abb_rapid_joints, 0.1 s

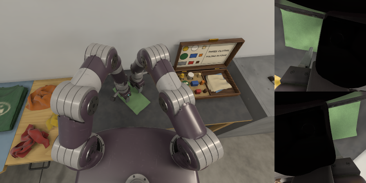R joints -24 72 -8 88 0 27 -109, 489 2 39, 0 1 -100, 74 67 1, 50. L joints -16 40 40 86 1 13 -32, 415 85 37, 2 -1 -100, -73 -68 -1, 49. Torso joints 836. Base. Head 0 60. Camera 10 1 835, 49 0 -87, 0 -100 0
T_ROB_R: MoveAbsJ [-23.9,72.2,-8.2,88.2,0.4,27.4,-108.7], vmax, fine, tool0;
T_ROB_R: g_MoveTo 50.1;
T_ROB_L: MoveAbsJ [-16.2,39.7,40.1,86.3,1.3,12.5,-32.3], vmax, fine, tool0;
T_ROB_L: g_MoveTo 49.3;
Set_torso [836.0];
Set_base [0.0,0.0,0.0];
Set_head [0.0,60.2];

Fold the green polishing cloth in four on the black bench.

T_ROB_R: MoveAbsJ [-24.2,73.5,-8.0,87.1,0.8,27.6,-108.8], vmax, fine, tool0;
T_ROB_L: MoveAbsJ [-15.9,40.8,40.6,85.5,4.0,11.6,-35.2], vmax, fine, tool0;
Set_base [0.0,0.1,0.0];
